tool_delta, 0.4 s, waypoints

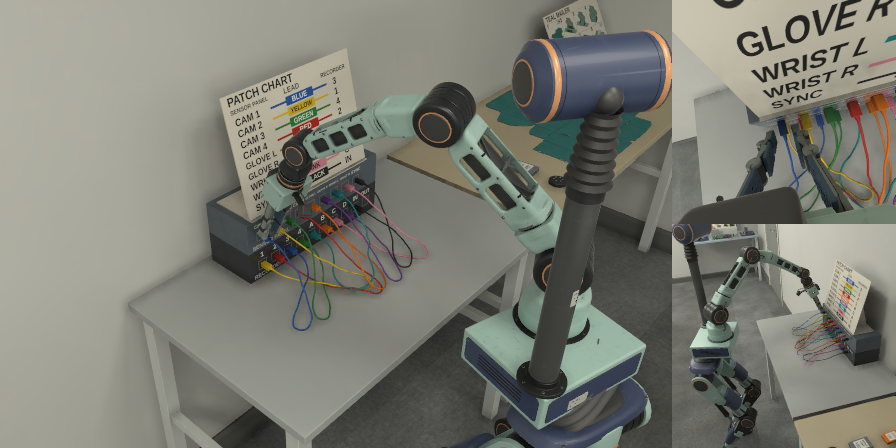R -152 982 1415, -31 91 27, 67 0 74, 28. Base. Camera 1149, 0 57 82, 100 0 0

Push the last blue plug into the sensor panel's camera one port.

R487530401500500500512 B500500500
